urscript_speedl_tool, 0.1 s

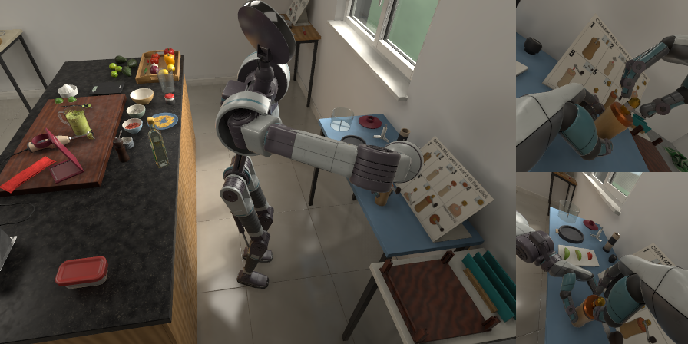R 617 1019 1032, -1 100 -1, 51 1 86, 27, tips 21 34 153, 34 82 155, 9 82 154. L 617 1124 1037, 25 26 -93, -97 -1 -26, 44, tips 22 -24 153, 34 -88 155, 8 -89 154. Base. Camera 2036, 0 69 73, 100 0 0

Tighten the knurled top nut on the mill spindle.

speedl(in_tool([0.000, 0.000, 0.000, -0.04, -0.03, -0.65]), a=5) # right
rq_move(197) # right
set_thumb([0.000, 0.000, 0.000]) # right
set_index([0.000, 0.000, 0.000]) # right
set_middle([0.000, 0.000, 0.000]) # right
speedl(in_tool([0.000, 0.000, 0.000, 0.00, 0.00, 0.00]), a=5) # left
rq_move(191) # left
set_thumb([0.000, 0.000, 0.000]) # left
set_index([0.000, 0.000, 0.000]) # left
set_middle([0.000, 0.000, 0.000]) # left
set_base([0.000, 0.000, 0.00])
